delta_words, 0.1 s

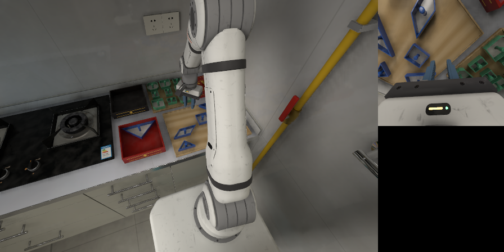R 1 606 584, 0 100 0, -91 0 41, 28. Base. Camera 688, 0 80 60, 100 0 0

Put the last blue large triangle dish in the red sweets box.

R right 49 up 2 away 22 cw 1 B500500500
